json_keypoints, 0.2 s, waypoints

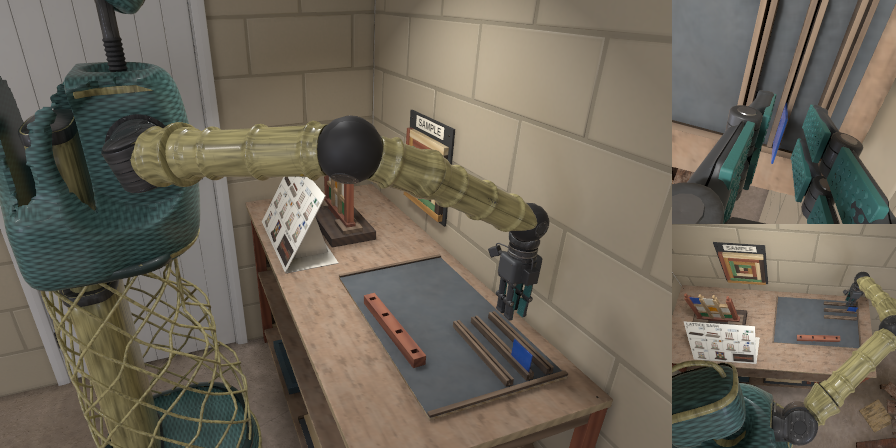R 850 -593 965, 0 1 -100, 100 -3 0, 26. Base. Camera 125 -1334 1670, 31 84 -44, 94 -35 -2
{"arm": {"points": [850.8, -593.8, 1085.4, 827.4, -592.3, 965.5, 873.4, -593.8, 965.3]}, "base": [0.0, 0.0, 0.000]}

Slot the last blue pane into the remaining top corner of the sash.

{"arm": {"points": [854.9, -629.7, 1063.1, 832.0, -628.8, 943.1, 878.0, -630.4, 943.2]}}
